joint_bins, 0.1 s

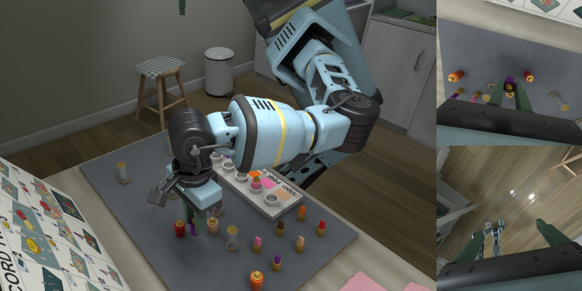R joints 8 125 39 110 123 -88 38, 438 -345 246, 0 0 -100, 0 -100 0, 110. L joints -25 89 63 81 89 -96 25, 399 665 94, 0 0 -100, 57 -82 0, 22. Torso joints 336. Base. Camera 384 1123 614, -5 -81 -59, -100 6 0

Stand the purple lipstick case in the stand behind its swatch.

128 128 128 128 128 128 128 255 131 123 129 146 128 124 142 1 128 128 128 128
